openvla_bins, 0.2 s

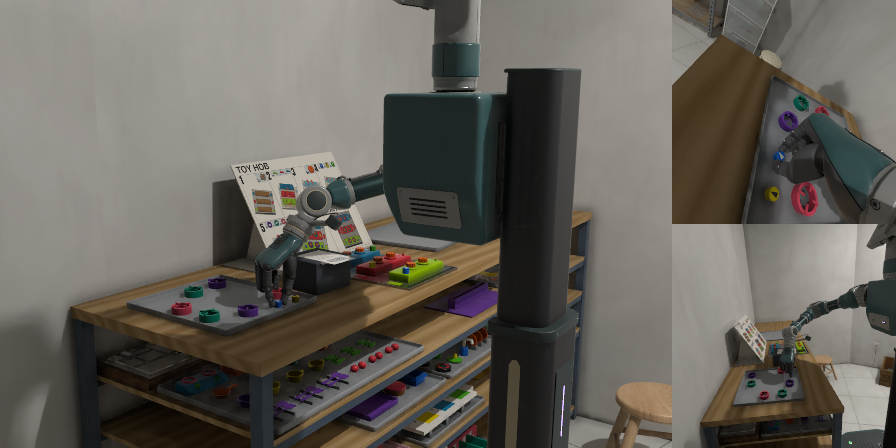R -123 160 1565, 1 98 19, -81 12 -58, 4, tips 15 34 125, 15 61 127, 6 43 74, -10 40 66, -21 39 59. Base. Camera 484, 0 -98 -20

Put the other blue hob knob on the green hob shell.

128 128 128 128 128 128 0 128 130 126 128 127 126 128 128 126 128 128 126 128 128 126 128 128 128
